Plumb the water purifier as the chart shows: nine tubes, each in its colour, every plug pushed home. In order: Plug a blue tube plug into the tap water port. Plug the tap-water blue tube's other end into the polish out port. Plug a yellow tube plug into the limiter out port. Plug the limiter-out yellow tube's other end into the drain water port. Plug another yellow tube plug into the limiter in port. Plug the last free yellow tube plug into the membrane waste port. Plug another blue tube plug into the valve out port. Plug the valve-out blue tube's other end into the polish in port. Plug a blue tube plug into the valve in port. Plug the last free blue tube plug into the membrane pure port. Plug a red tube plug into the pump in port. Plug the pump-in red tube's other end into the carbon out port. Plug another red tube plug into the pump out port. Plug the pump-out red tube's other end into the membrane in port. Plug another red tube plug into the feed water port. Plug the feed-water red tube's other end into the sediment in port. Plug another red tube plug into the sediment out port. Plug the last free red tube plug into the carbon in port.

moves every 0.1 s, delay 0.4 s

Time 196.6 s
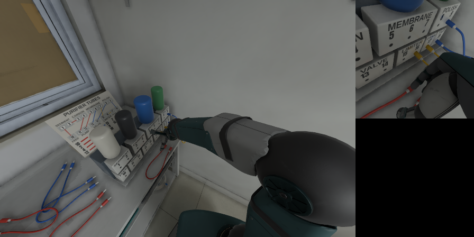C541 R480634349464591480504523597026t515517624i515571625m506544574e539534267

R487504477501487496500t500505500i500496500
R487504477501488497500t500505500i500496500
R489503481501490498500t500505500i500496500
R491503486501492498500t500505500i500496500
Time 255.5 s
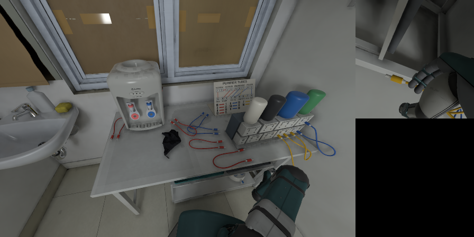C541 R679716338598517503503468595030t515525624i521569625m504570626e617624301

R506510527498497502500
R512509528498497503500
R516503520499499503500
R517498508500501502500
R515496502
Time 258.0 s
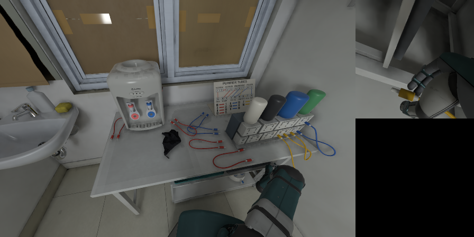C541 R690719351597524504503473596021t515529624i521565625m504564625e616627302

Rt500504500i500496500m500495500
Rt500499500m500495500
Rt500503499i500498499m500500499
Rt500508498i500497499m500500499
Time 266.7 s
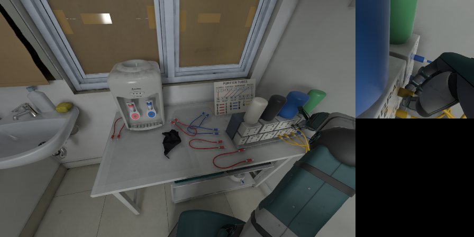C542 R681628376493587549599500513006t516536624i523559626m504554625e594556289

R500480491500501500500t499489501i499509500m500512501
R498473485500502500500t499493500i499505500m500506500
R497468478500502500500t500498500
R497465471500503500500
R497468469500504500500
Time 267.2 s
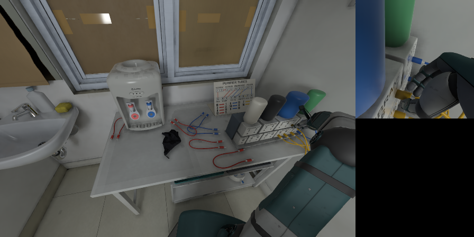C541 R681625375493587549599500513021t515529624i522565625m504565626e593555288

R497475473499503501500
R498484483499502501500
R500493493
R501498498
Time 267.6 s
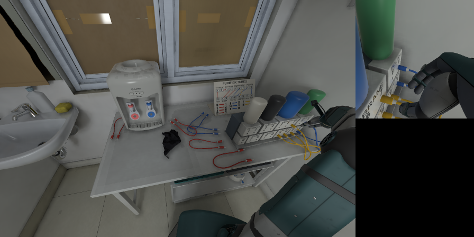C541 R680612365496587550600500509028t515525624i521568625m504568625e588548281

hold
R500500500
Rt500499500i500502501m500499500
Rt500491501i500511502m500492496
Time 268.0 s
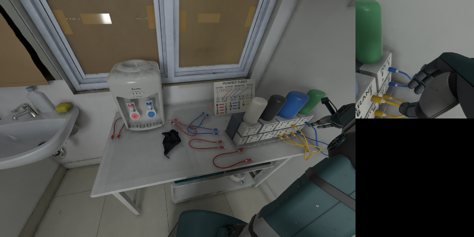C541 R680606359496587549600501506028t515525625i521568625m504568625e584544276

Rt500478502i498524502m501479477
Rt500470500i495528499m502477461
Rt500472497i495525496m502488461
Rm501496474
Rm500500488
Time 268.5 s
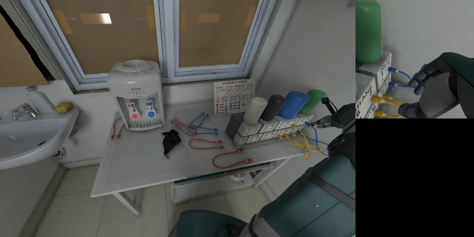C541 R680606359496587549600501506034t515520625i521575627m504563622e584544276

Rm500499495
hold
hold
hold
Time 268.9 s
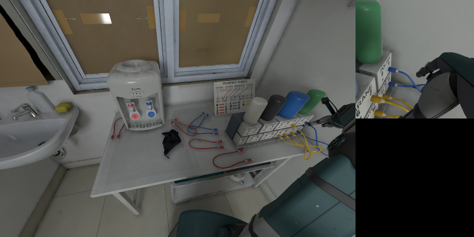C541 R680606359496587549600501506070t515490624i515605624m506544578e584544276

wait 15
R487500499498497500500t500514502i500485502
R472500497495494500500t500516502i500482502
R456500496493490501500t500514501i500485501
R447501495491488501500t500509500i500489500
R442501496490486501500t500508499i500489500
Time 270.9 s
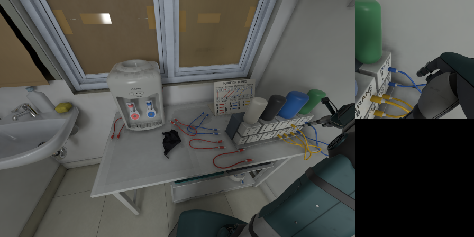C541 R679606359496587549600501506071t515489623i515605624m506543575e584544276

R441501496490485502500t500509500i500489500
R440502496490485502500t500510500i500489500
R440502496490484502500t500510500i500489500
R439501497490483501500t500509500i500494500
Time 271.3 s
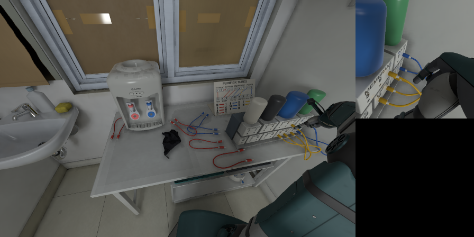C541 R660607356489592538598503521042t515506625i515584626m506543575e574539271

R439502497490482501500t500510500i500496500
R439502497490481501500t500505499i500492498m500500499
R439501498491480501500t500504500i500498500m500501500
R438502498491479501500t500502500
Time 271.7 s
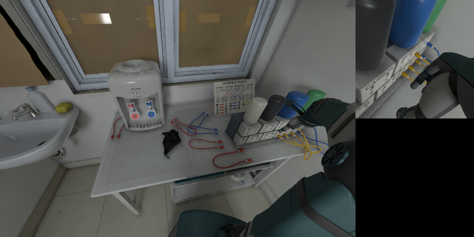C541 R634607353481596521590509542024t515518625i515570626m506543575e563534265

R437502498491479501500
R437504501492477500500
R439508506493476499500
R446516520496476497500
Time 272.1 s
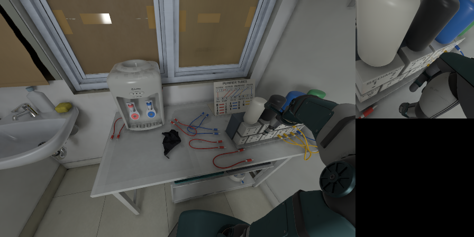C541 R612608351478597504577515562014t515525624i516565625m506543574e554533258

R457525534500478496500
R470531543503482495500
R480533547506485495500
R485534549508487495500
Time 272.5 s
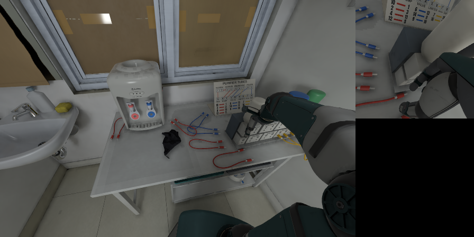C541 R585611351482597484550523584015t515526625i516567626m506544574e550532253

R486534550508489495500
R487534549508489495500
R489533547508490495500
R490528540508492495500
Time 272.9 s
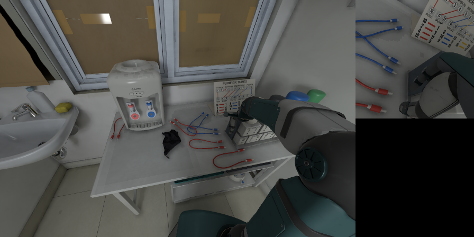C541 R575624368494599485528516595014t515526625i516567626m506544574e553534266

R492522530506494497500
R495512516504497498500
hold
R500500501
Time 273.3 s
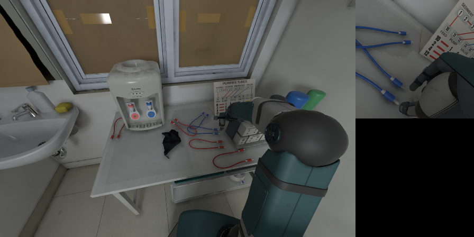C542 R571638388503600495514505599014t515526625i516567626m506544574e556540285

hold
R500501500
R499506497500501501500
R499512493500503502500
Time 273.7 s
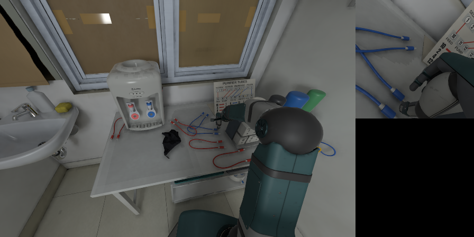C541 R570643395505600499509500600014t515526625i516567626m506544574e556543292

R499518490500504503500
R499522489501505503500
R500522492501504502500
R500520496500502501500
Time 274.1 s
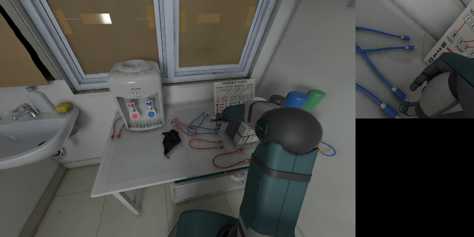C541 R569644394504600500511500599014t515526625i516567626m506544574e556543292

R500515498
R500510499
R500505500
hold
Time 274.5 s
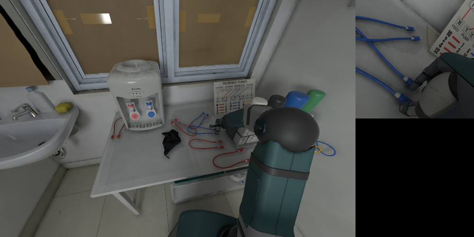C541 R569653390500600500516500599014t515526625i516567626m506544574e556544293

hold
R500504499t500506500i500494500
hold
Rt500506500i500493500
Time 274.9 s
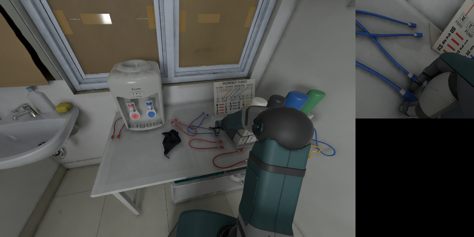C541 R569656390500600500517499599014t515526625i516567626m506544574e557546296

Rt500506499i501492499
Rt500506499i501491499
Rt500505500i501491499
Rt500505498i501491497
Rt502516494i504480492m500499497
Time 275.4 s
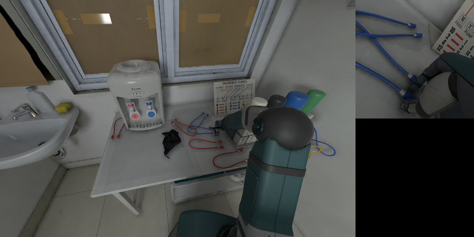C541 R569656390500600501517499599008t515531625i515564626m506544574e557545295

Rt503527488i506471486m500500497
Rt504530486i506470485m500500497
Ri505470485m500500497
Rm500500497
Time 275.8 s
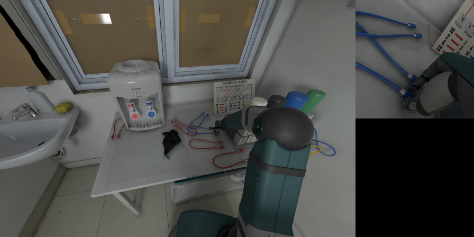C541 R569656390500600501517499599003t515534625i515560627m506544574e557545295

Rm500500497
Rt504529487m500500497
hold
R500498499m500500497
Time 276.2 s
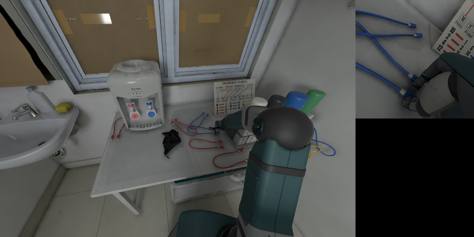C541 R569656390500600501517499599001t515535624i516558626m506544571e557545296

R499487499
R498471500m500500497
R498458500500499500500
R497452500
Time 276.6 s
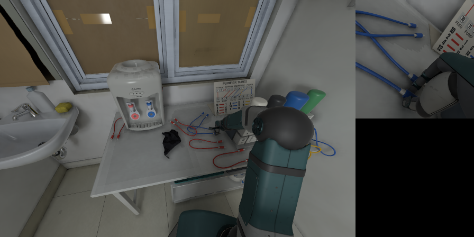C541 R569656390500600501517499599001t515535624i516558626m506544567e557545295

R496451500m500501498
R496451500
R496451500500499500500
R496449500
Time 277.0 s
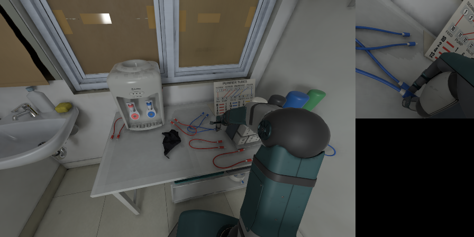C541 R568643390500600500516500599001t515535624i516558626m506544564e556542289

R495449500499499500500
R495448501
R494448501500499500500
R494447500500499500500
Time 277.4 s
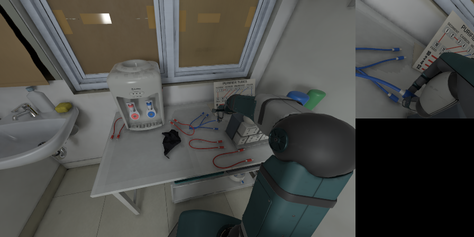C541 R567621390500600501515499599002t515535624i516558626m506545562e554538280

R494447500500499500500
R494447501500499500500
R494447501500499500500
R494447500500499500500
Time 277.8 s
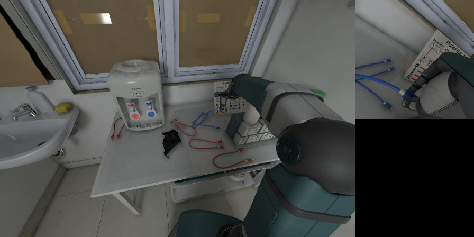C541 R564599390500600500513500599002t515535624i516558626m506545562e552536274

R494447500500499500500
R494448500
R494448501499499500500
R494453501
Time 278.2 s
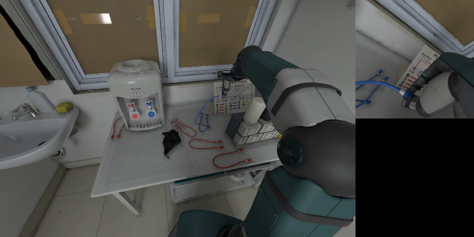C541 R562576390500600500512500599002t515535624i516558626m506545562e552535273

R495463500500499500500
R497476500
R499489500
hold
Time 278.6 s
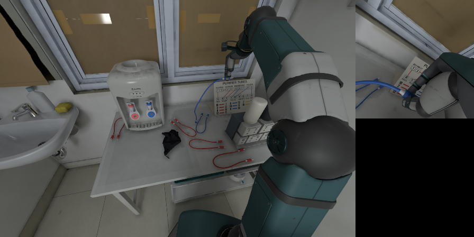C541 R560553390500600500510500599002t515535624i516558626m506545562e552537279

hold
hold
hold
hold
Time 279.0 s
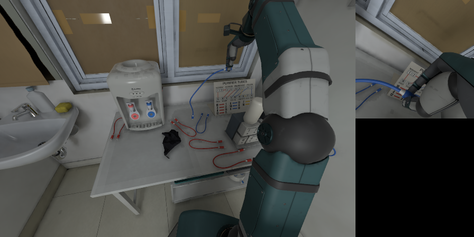C542 R559544390500600500510500600002t515535624i516558626m506545562e553540286

hold
hold
hold
hold
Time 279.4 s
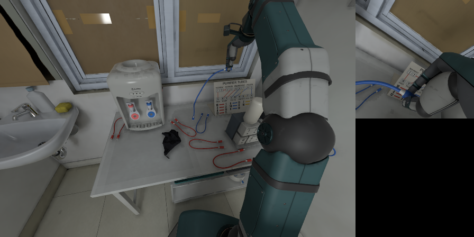C541 R559544390500600500510500600002t515535624i516558626m506545562e553540286

hold
hold
hold
hold
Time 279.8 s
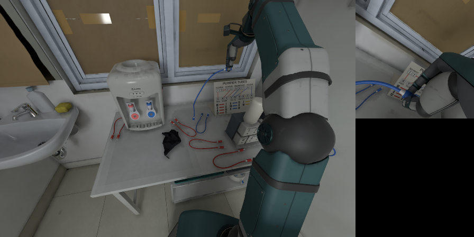C541 R559544390500600500510500600002t515535624i516558626m506545562e553540286

hold
hold
hold
hold
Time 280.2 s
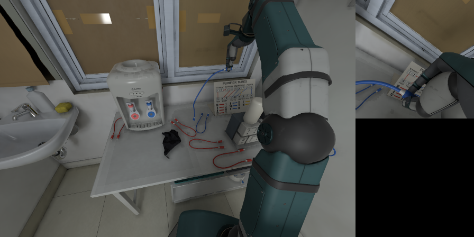C541 R559544390500600500510500600002t515535624i516558626m506545562e553540286

hold
hold
hold
hold
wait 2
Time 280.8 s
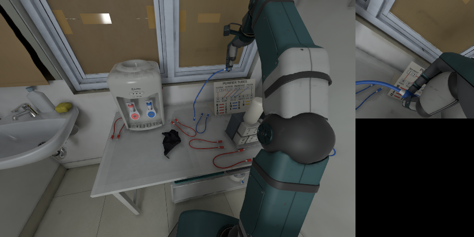C541 R559544390500600500510500600002t515535624i516558626m506545562e553540286

Rt505529487
hold
hold
hold
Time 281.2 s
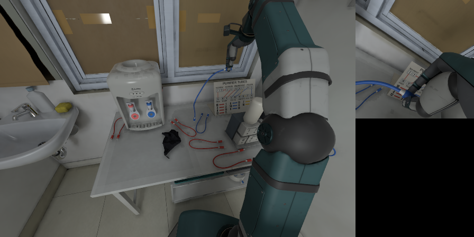C541 R559544390500600500510500600002t515535624i516558626m506545562e553540286

hold
hold
hold
hold
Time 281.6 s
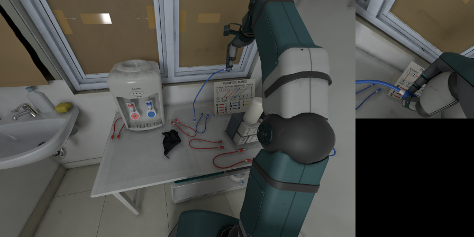C541 R559544390500600500510500600002t516535624i516558626m506545562e553540286

hold
hold
hold
hold
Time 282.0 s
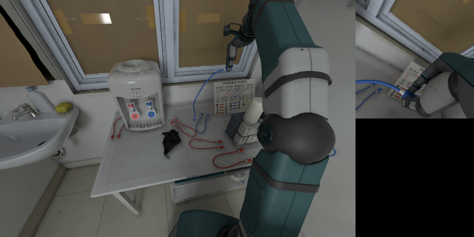C541 R559544390500600500510500600002t516535624i516558626m506545562e553540286

hold
hold
hold
hold
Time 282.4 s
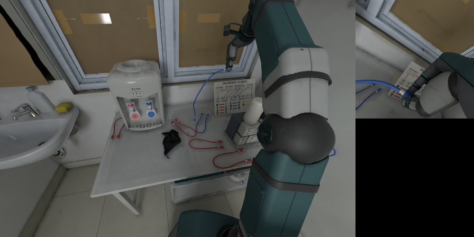C541 R559544390500600500510500600002t516535624i516558626m506545562e553540286

hold
hold
hold
hold
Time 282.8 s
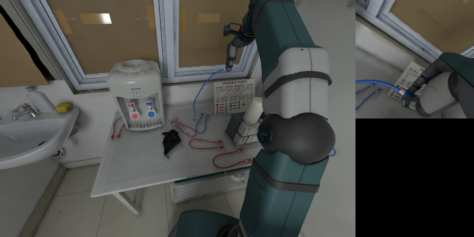C541 R559544390500600500510500600002t516535624i516558626m506545562e553540286

hold
hold
hold
hold
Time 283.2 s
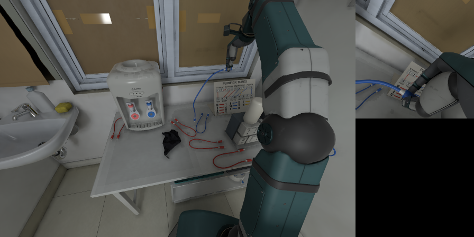C541 R559544390500600500510500600002t516535624i516558626m506545562e553540286

hold
hold
hold
hold
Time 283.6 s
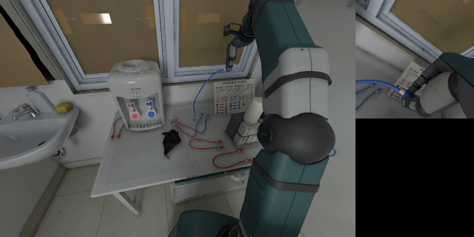C541 R559544390500600500510500600002t516535624i516558626m506545562e553540286

hold
hold
hold
hold
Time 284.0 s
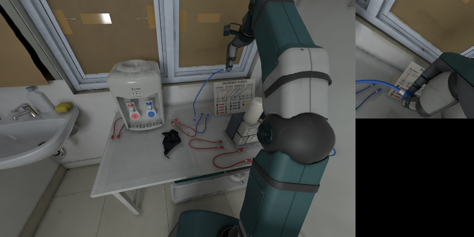C541 R559544390500600500510500600002t516535624i516558626m506545562e553540286

hold
hold
hold
hold
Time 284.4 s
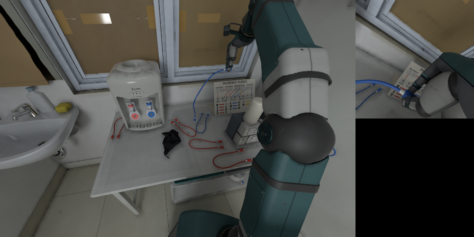C541 R559544390500600500510500600002t516535624i516558626m506545562e553540286

hold
hold
hold
hold
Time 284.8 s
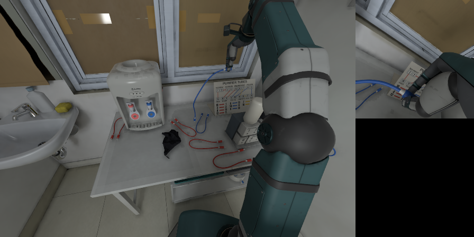C541 R559544390500600500510500600002t516535624i516558626m506545562e553540286

hold
hold
hold
hold
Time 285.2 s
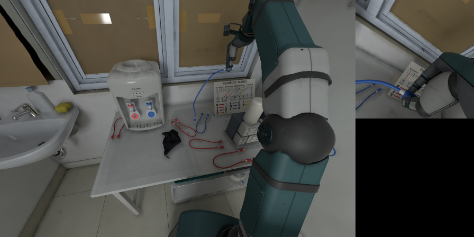C541 R559544390500600500510500600002t516535624i516558626m506545562e553540286

hold
hold
hold
hold
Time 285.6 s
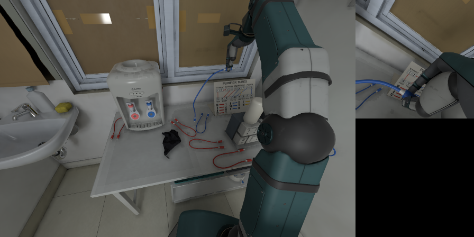C541 R559544390500600500510500600002t516535624i516558626m506545562e553540286

hold
hold
hold
hold
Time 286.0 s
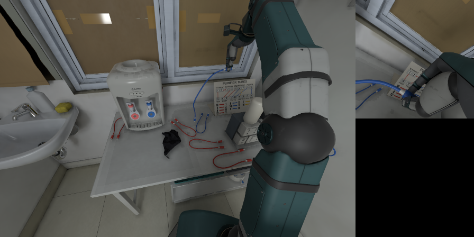C541 R559544390500600500510500600002t516535624i516558626m506545562e553540286

hold
hold
hold
hold
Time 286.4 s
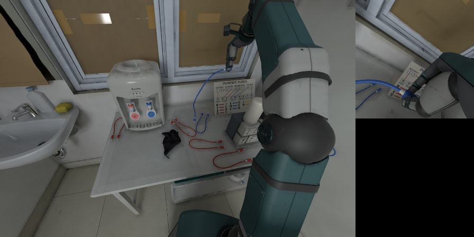C541 R559544390500600500510500600002t516535624i516558626m506545562e553540286

hold
hold
hold
hold
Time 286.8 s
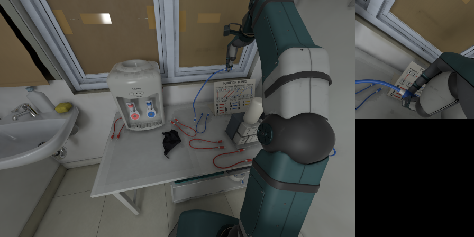C541 R559544390500600500510500600002t516535624i516558626m506545562e553540286

hold
hold
hold
hold
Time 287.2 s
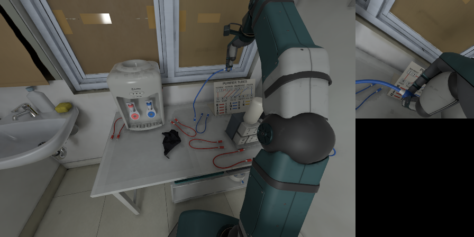C541 R559544390500600500510500600002t516535624i516558626m506545562e553540286

hold
hold
hold
hold
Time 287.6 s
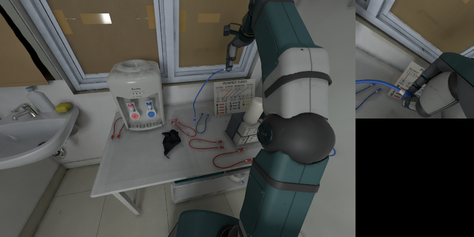C541 R559544390500600500510500600002t516535624i516558626m506545562e553540286

hold
hold
hold
hold
